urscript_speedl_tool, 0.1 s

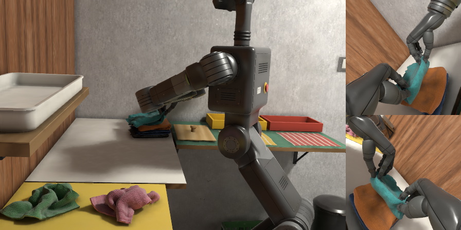R -53 350 1862, -32 91 -27, -68 -42 -60, 0, tips 17 39 125, 23 55 126, 1 52 127, -13 47 121, -28 49 110. L -26 348 1749, -37 91 20, 79 42 -44, 2, tips 17 -36 126, 22 -52 126, 9 -53 127, -12 -47 122, -28 -49 109. Base. Camera 1283, 1 20 98, 100 -5 0

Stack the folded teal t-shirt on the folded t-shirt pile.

speedl(in_tool([0.010, -0.025, 0.013, 0.00, 0.00, 0.00]), a=5) # right
rq_move(255) # right
set_thumb([0.000, 0.000, 0.000]) # right
set_index([0.000, 0.000, 0.000]) # right
set_middle([0.000, 0.000, 0.000]) # right
set_ring([0.000, 0.000, 0.000]) # right
set_little([0.000, 0.000, 0.000]) # right
speedl(in_tool([0.017, 0.018, 0.014, 0.00, 0.00, 0.00]), a=5) # left
rq_move(255) # left
set_thumb([0.000, 0.000, 0.000]) # left
set_index([0.000, 0.000, 0.000]) # left
set_middle([0.000, 0.000, 0.000]) # left
set_ring([0.000, 0.000, 0.000]) # left
set_little([0.000, 0.000, 0.000]) # left
set_base([0.000, 0.000, 0.00])
